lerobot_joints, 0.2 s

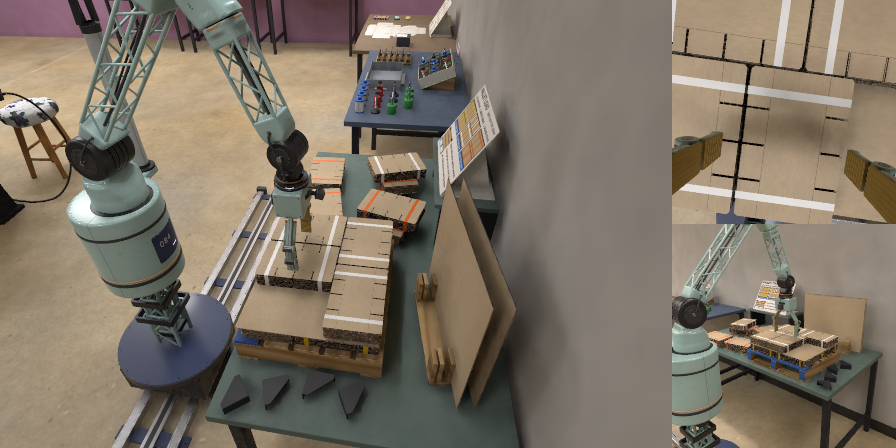R joints 8 35 123 2 22 -9, 654 -80 223, 1 1 -100, 0 -100 -1, 161. Torso joints 160. Base. Camera 941 -961 1055, -15 76 -63, 98 17 -3
{"j1.pos": 7.6, "j2.pos": 34.6, "j3.pos": 122.9, "j4.pos": 1.5, "j5.pos": 22.1, "j6.pos": -9.2, "grip.pos": 92, "t1.pos": 160.2, "forward.pos": 0.0, "left.pos": 0.0, "turn_left.pos": 0.0}

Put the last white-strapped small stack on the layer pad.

{"j1.pos": 3.3, "j2.pos": 35.2, "j3.pos": 121.0, "j4.pos": 1.1, "j5.pos": 23.5, "j6.pos": -5.8, "grip.pos": 92, "t1.pos": 160.1, "forward.pos": 0.0, "left.pos": -0.1, "turn_left.pos": 0.0}
